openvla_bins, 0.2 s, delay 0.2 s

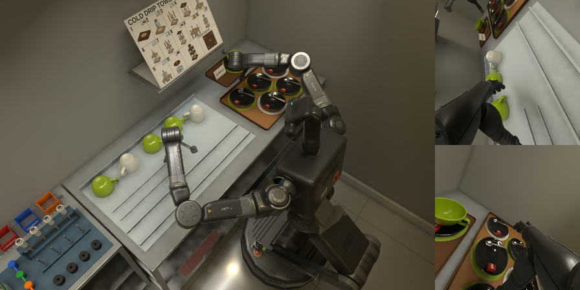R 186 -404 1694, 17 43 89, 72 -67 18, 96, tips 15 -36 106, 21 129 107, 4 131 108, -13 131 104, -31 125 84. L -204 25 1396, -38 61 70, -31 63 -71, 96, tips 15 23 117, 21 -116 118, 4 -118 118, -12 -118 115, -28 -114 95. Base. Camera 1284, 0 -58 -81

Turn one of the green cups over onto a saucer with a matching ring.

124 134 124 128 128 128 255 128 128 128 128 128 128 128 128 128 128 128 128 128 128 128 114 120 142 146 131 137 255 128 124 131 128 128 128 128 128 128 128 128 128 128 128 128 128 128 128
